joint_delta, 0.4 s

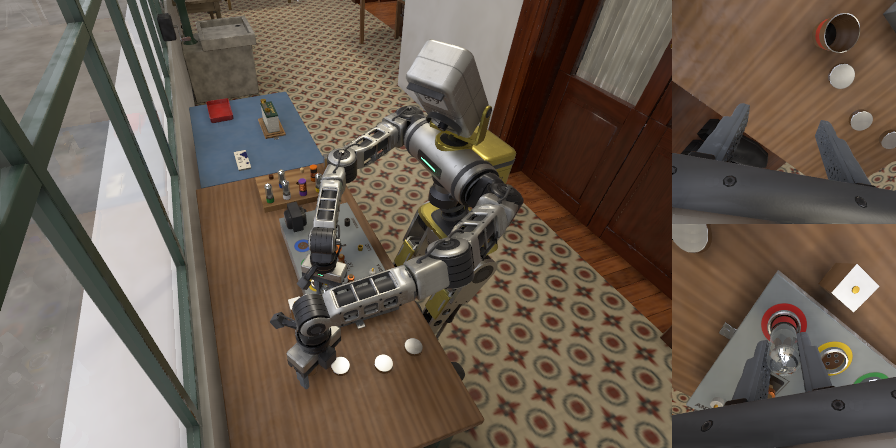R joints 86 -17 -93 44 -91 86 15, 481 126 121, 0 0 -100, 73 -68 0, 27. L joints 104 33 -120 42 -65 84 -59, 591 362 194, 0 0 -100, -90 -44 0, 68. Torso joints 435. Base. Camera 697 768 1020, -27 -68 -69, -92 38 -2

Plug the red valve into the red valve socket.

R478494488482492481490473 L494492501482502504491500 T499 B500500500
